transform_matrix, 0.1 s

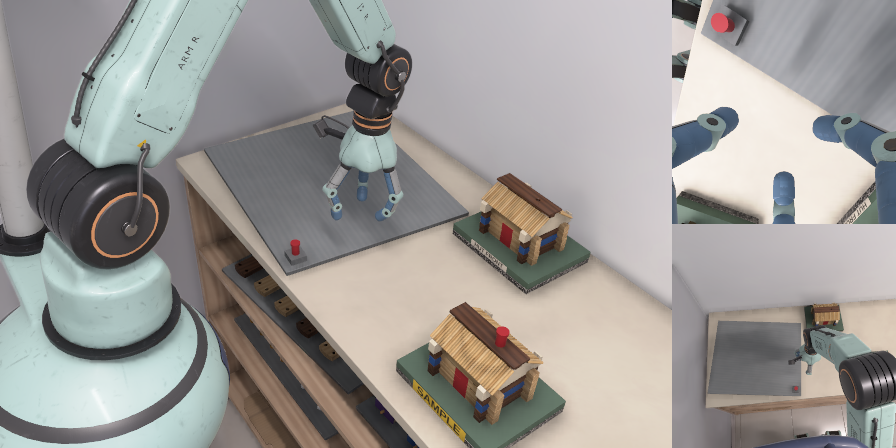R 412 76 120, -7 2 -100, 99 -10 -7, 59, tips 0 -46 147, 28 17 147, -29 17 147. Base. Camera -150 -672 828, 44 65 -63, 83 -56 0
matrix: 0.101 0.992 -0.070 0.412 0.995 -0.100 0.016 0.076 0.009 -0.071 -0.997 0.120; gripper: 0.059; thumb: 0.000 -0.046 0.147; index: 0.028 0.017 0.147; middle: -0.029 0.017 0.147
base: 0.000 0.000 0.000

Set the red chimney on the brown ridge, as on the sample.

matrix: 0.110 0.993 -0.040 0.365 0.994 -0.110 0.009 0.105 0.005 -0.040 -0.999 0.107; gripper: 0.038; thumb: 0.000 -0.034 0.147; index: 0.018 0.011 0.147; middle: -0.018 0.011 0.147
